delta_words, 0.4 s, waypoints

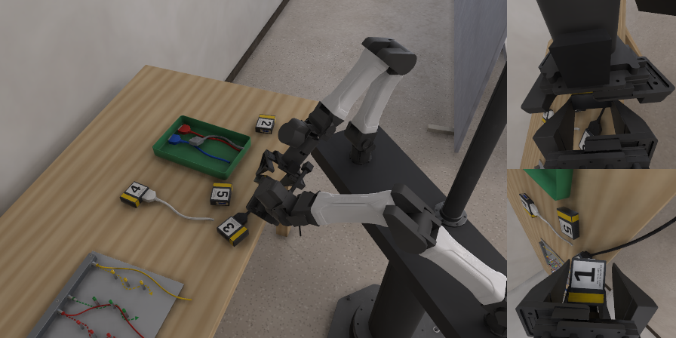R 3 1007 889, -61 73 -31, 78 61 -11, 75. L 12 981 844, -33 55 77, 77 63 -12, 60. Camera 1096, -3 73 68, 100 4 0

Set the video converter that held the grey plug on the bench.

R left 5 down 4 near 4 tipaway 0 L right 0 tipaway 0 close 10
